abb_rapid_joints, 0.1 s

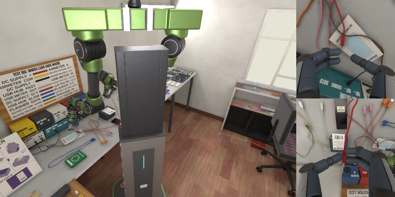R joints -54 22 85 -41 -98 -93, 456 178 1071, 9 11 -99, -78 63 0, 5, tips 0 -15 128, 12 7 131, -12 7 131. L joints 35 5 73 -32 -98 -51, 351 481 860, 5 5 -100, -94 33 -3, 21, tips 0 20 129, 12 -19 131, -12 -19 130. Torso joints 826. Base. Camera -778 130 1757, 84 -21 -50, -23 -97 2
T_ROB_R: MoveAbsJ [-54.4,21.8,84.6,-41.0,-98.4,-92.8], vmax, fine, tool0;
T_ROB_R: g_MoveTo 4.6;
T_ROB_R: Set_thumb [0.0,-14.6,128.0];
T_ROB_R: Set_index [11.5,7.2,130.6];
T_ROB_R: Set_middle [-11.5,7.0,131.1];
T_ROB_L: MoveAbsJ [34.6,4.5,73.1,-32.4,-98.4,-51.2], vmax, fine, tool0;
T_ROB_L: g_MoveTo 21.2;
T_ROB_L: Set_thumb [0.0,19.6,129.5];
T_ROB_L: Set_index [11.5,-18.8,131.1];
T_ROB_L: Set_middle [-11.5,-18.7,130.3];
Set_torso [825.7];
Set_base [0.0,0.0,0.0];

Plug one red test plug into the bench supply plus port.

T_ROB_R: MoveAbsJ [-54.5,21.7,84.7,-41.0,-98.4,-92.8], vmax, fine, tool0;
T_ROB_R: g_MoveTo 0.0;
T_ROB_R: Set_thumb [0.0,-10.1,125.9];
T_ROB_R: Set_index [11.5,3.1,128.4];
T_ROB_R: Set_middle [-11.5,2.0,128.1];
T_ROB_L: MoveAbsJ [33.5,5.3,71.2,-31.3,-97.8,-49.3], vmax, fine, tool0;
T_ROB_L: Set_thumb [0.0,20.2,129.2];
T_ROB_L: Set_index [11.5,-18.7,131.2];
T_ROB_L: Set_middle [-11.5,-18.9,130.1];
Set_base [-0.1,0.0,0.0];
